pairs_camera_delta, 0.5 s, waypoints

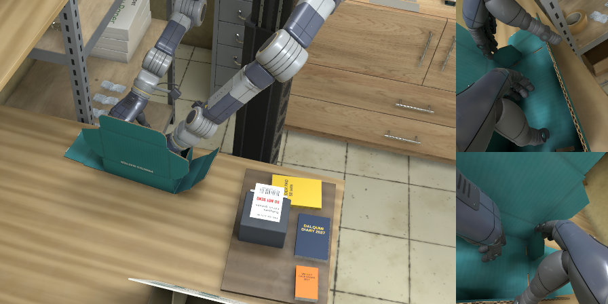R -283 -32 1712, -13 77 62, -63 42 -65, 96, tips 17 -31 114, 22 116 120, 0 116 123, -14 117 118, -31 111 98. L -190 36 1719, -6 67 74, 99 16 -6, 66, tips 16 -5 124, 21 -90 125, 4 -84 124, -13 -87 122, -28 -89 109. Base. Camera 2174, 6 -67 -74

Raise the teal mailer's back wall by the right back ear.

R: position x=+5 y=+10 z=+1 rotation rx=+0.5 ry=+5.9 rz=+5.3 grip=-1 thumb thumb_x=-8 thumb_y=-1 thumb_z=-3 index index_x=+0 index_y=+0 index_z=+0 middle middle_x=+8 middle_y=-4 middle_z=+3 ring ring_x=+0 ring_y=+0 ring_z=+0 little little_x=+0 little_y=+1 little_z=-1 | L: position x=+3 y=+13 z=+14 rotation rx=+0.2 ry=+0.2 rz=-0.2 grip=-4 thumb thumb_x=-1 thumb_y=-4 thumb_z=+1 index index_x=-1 index_y=+3 index_z=+0 middle middle_x=+0 middle_y=-2 middle_z=+1 ring ring_x=+0 ring_y=-1 ring_z=+0 little little_x=+0 little_y=+0 little_z=+0 | base forward=+0 left=+0 turn_left=+0.0
